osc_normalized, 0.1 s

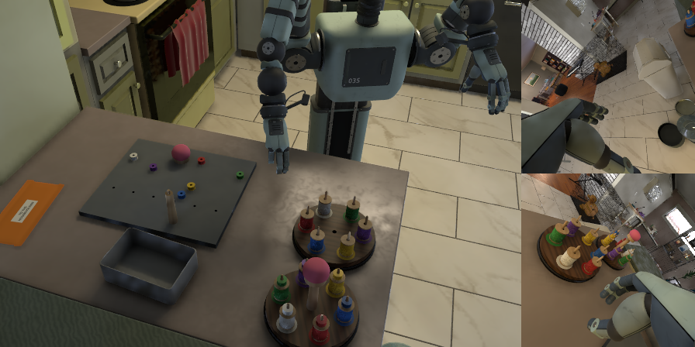R 453 -296 124, 1 1 -100, 100 -1 1, 32, tips 12 17 105, 20 61 105, 6 62 105, -8 34 55. L 446 168 280, 0 0 -100, -96 -29 0, 81, tips 13 10 103, 18 -89 104, 3 -89 105, -11 -90 102. Base. Camera 1383 -436 910, -75 7 -66, 9 100 0

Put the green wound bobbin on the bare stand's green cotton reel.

[-0.082, -0.101, -0.058, -0.005, -0.002, -0.024, 0.20, 0.000, 0.000, 0.000, 0.000, 0.000, 0.000, 0.000, 0.000, 0.000, 0.000, 0.000, 0.000, 0.000, 0.000, 0.000, 0.000, 0.000, 0.000, -1.00, 0.000, 0.000, 0.000, 0.000, 0.000, 0.000, 0.000, 0.000, 0.000, 0.000, 0.000, 0.000, 0.000, 0.000, 0.000]
